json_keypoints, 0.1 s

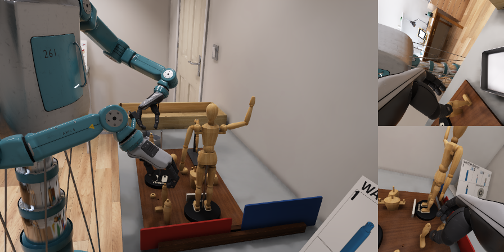R 438 -75 908, 8 30 -95, 96 -27 0, 34, tips 15 23 124, 24 72 125, 7 72 125. L 291 308 904, 24 -42 -87, 87 50 0, 34, tips 15 -22 124, 24 -71 125, 6 -71 125. Base. Camera 585 -727 1333, -12 92 -36, 99 15 6
{"right": {"points": [427.9, -110.3, 1021.8, 411.7, -67.3, 907.7, 463.8, -81.8, 907.7], "thumb": [15.1, 22.5, 124.5], "index": [23.7, 71.7, 125.2], "middle": [6.6, 71.6, 125.1]}, "left": {"points": [262.0, 358.8, 1009.2, 314.3, 321.8, 904.3, 267.5, 294.9, 904.3], "thumb": [15.2, -22.4, 124.5], "index": [23.6, -71.3, 125.2], "middle": [6.2, -71.4, 125.3]}, "base": [0.0, 0.0, 0.000]}

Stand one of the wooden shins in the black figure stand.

{"right": {"points": [427.8, -110.5, 1020.8, 411.5, -67.3, 906.7, 463.9, -81.8, 906.7], "thumb": [15.2, 22.2, 124.5], "index": [23.7, 71.8, 125.2], "middle": [6.6, 70.8, 125.4]}, "left": {"points": [261.9, 358.8, 1009.2, 314.4, 321.9, 904.3, 267.4, 294.9, 904.3], "thumb": [15.4, -22.2, 124.5], "index": [23.6, -71.6, 125.2], "middle": [6.9, -71.2, 125.4]}, "base": [0.1, -0.2, 0.000]}
